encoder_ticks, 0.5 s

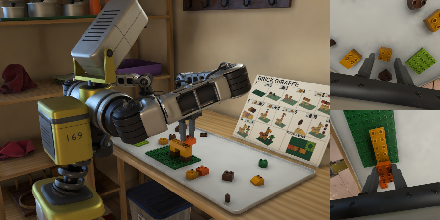R joints 109 20 -102 109 -75 80 -11, 367 -26 104, 0 0 -100, 99 10 0, 30. L joints 89 70 -91 112 -91 89 -8, 397 317 53, 0 0 -100, -77 -64 0, 45. Torso joints 318. Base. Camera -346 -1005 549, 52 81 -27, 84 -54 -3
3285,2281,886,3283,1194,2955,1923,30,3058,2846,1017,3327,1010,3056,1961,45,318,0,0,2048

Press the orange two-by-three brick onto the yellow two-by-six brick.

3278,2268,879,3286,1183,2942,1965,0,3058,2846,1017,3327,1010,3056,1960,45,318,0,0,2048
